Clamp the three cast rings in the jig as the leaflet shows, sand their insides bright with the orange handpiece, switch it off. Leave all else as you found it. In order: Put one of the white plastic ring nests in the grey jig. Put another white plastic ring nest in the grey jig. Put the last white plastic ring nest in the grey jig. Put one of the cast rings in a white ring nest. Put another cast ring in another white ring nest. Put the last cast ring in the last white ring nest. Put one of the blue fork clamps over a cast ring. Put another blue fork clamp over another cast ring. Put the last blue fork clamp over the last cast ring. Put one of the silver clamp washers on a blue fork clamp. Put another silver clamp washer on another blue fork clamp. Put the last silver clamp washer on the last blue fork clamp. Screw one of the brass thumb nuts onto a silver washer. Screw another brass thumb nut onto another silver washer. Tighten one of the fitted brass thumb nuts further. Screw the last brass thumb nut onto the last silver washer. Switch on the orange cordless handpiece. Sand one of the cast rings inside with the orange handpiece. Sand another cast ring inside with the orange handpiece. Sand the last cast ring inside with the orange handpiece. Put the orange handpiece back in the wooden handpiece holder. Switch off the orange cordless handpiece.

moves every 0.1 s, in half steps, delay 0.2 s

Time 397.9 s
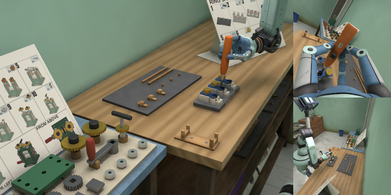C528 R558603527422495438438491578012t500469646i505503643m496503645e612522543

R500502500496500502500
hold
R498500500498500502500
R498500500496500502500
hold
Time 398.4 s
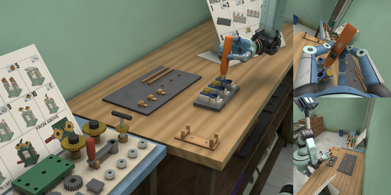C528 R558604527422492438438493578012t500469646i505503643m496503645e611524544

R500500500496500502500
hold
R500500500498498500500
R500498500498498500500
R500500500496500502500
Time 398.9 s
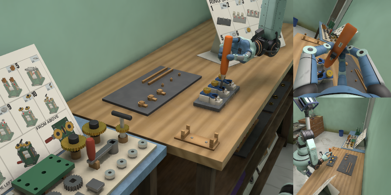C528 R558604527422489438438494579012t500469646i505503643m496503645e610526545

hold
R498500500496500500500
hold
R500500500498500500500
hold
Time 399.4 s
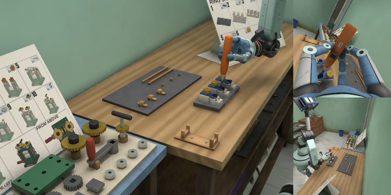C528 R558604527423487438438496578012t500469646i505503643m496503645e610527546

hold
hold
hold
R498500498498500500500
hold
